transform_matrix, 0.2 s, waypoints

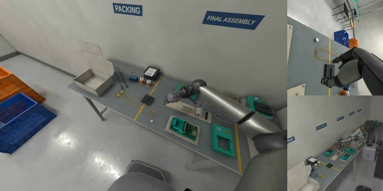R 508 -22 123, 30 19 -94, -52 85 0, 29, tips 13 10 105, 13 67 108, 5 36 61, -8 34 55. Base. Camera 124 21 619, 61 19 -77, 30 -95 0
matrix: -0.800 -0.521 0.299 0.508 -0.486 0.854 0.185 -0.022 -0.352 0.003 -0.936 0.123; gripper: 0.029; thumb: 0.013 0.010 0.105; index: 0.013 0.067 0.108; middle: 0.005 0.036 0.061; ring: -0.008 0.034 0.055
base: 0.000 0.000 0.000

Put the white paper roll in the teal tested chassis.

matrix: -0.917 -0.206 0.342 0.516 -0.188 0.979 0.084 -0.055 -0.352 0.013 -0.936 0.121; gripper: 0.045; thumb: 0.013 -0.002 0.105; index: 0.013 0.080 0.105; middle: 0.005 0.036 0.062; ring: -0.008 0.034 0.056
